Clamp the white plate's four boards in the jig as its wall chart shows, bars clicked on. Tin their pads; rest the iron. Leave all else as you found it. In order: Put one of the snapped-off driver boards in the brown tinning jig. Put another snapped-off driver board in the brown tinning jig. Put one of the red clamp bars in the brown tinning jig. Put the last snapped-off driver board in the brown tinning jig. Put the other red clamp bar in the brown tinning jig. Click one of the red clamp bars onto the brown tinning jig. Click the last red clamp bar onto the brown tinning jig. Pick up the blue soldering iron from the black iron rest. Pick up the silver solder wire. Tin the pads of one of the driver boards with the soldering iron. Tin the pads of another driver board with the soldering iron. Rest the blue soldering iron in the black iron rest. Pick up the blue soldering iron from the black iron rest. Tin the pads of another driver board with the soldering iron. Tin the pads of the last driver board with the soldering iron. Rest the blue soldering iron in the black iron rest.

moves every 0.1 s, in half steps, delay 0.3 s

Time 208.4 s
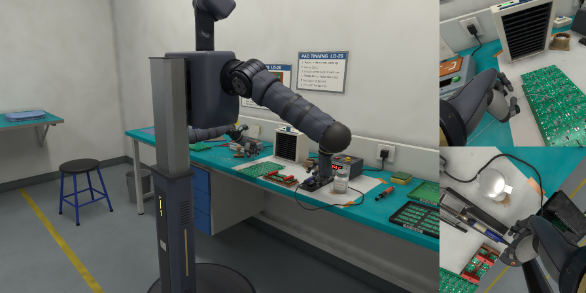C516 R598622567449564558544577454029t515524624i524569625m506569625r490540566l479539560e584556476 L547634669529591469427500431006t517468606i518438608m507457574r490460567l479461559e444593631

hold
hold
hold
hold
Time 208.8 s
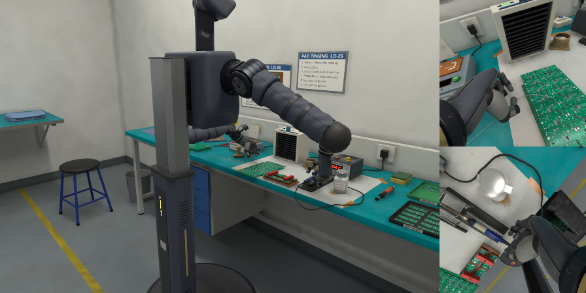C516 R598622567449564558544577454029t515524624i524569625m506569625r490540566l479539560e584556476 L547634669529591469427500431006t517468606i518438608m507457574r490460567l479461559e444593631

hold
hold
hold
hold
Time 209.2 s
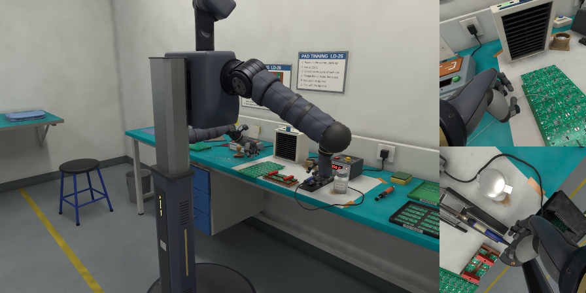C516 R598622567449564558544577454029t515524624i524569625m506569625r490540566l479539560e584556476 L547634669529591469427500431006t517468606i518438608m507457574r490460567l479461559e444593631

hold
hold
hold
hold
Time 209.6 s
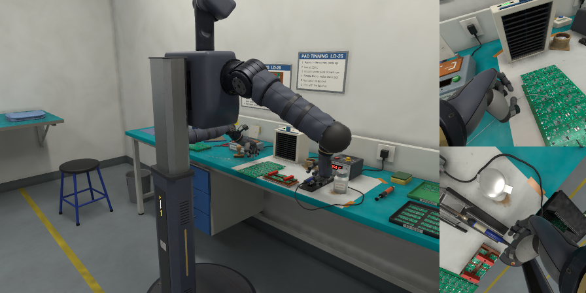C516 R598622567449564558544577454029t515524624i524569625m506569625r490540566l479539560e584556476 L547634669529591469427500431006t517468606i518438608m507457574r490460567l479461559e444593631

hold
hold
hold
hold
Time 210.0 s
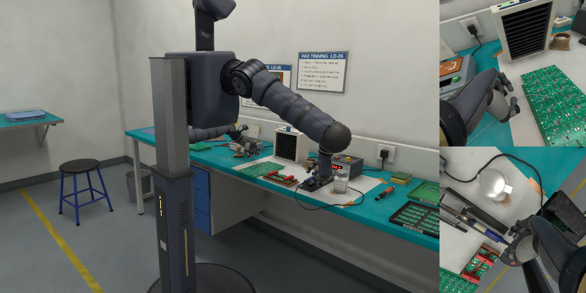C516 R598622567449564558544577454029t515524624i524569625m506569625r490540566l479539560e584556476 L547634669529591469427500431006t517468606i518438608m507457574r490460567l479461559e444593631

hold
hold
hold
hold
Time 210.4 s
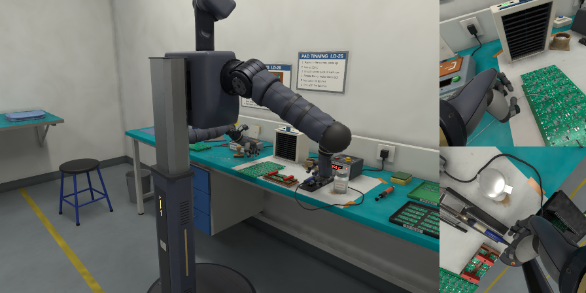C516 R598622567449564558544577454029t515524624i524569625m506569625r490540566l479539560e584556476 L547634669529591469427500431006t517468606i518438608m507457574r490460567l479461559e444593631

hold
hold
hold
hold
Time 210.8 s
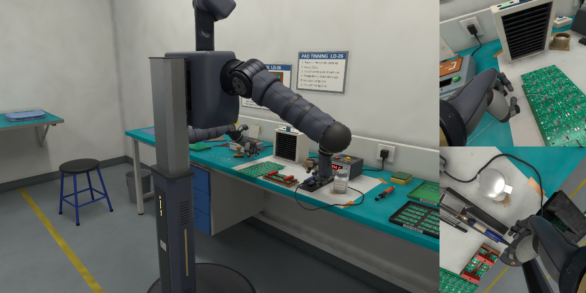C516 R598622567449564558544577454029t515524624i524569625m506569625r490540566l479539560e584556476 L547634669529591469427500431006t517468606i518438608m507457574r490460567l479461559e444593631

hold
hold
hold
hold
